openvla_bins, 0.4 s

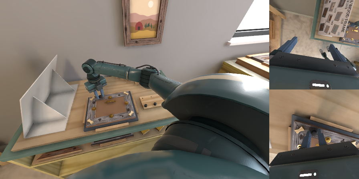R -221 40 649, 0 74 67, 73 -46 51, 23. L -580 -12 175, -7 47 88, 98 -13 15, 110. Base. Head -45 42. Camera 522, 0 -74 -67

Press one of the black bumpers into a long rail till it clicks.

128 125 125 128 128 128 71 128 128 128 128 128 128 255 128 128 128 128 128
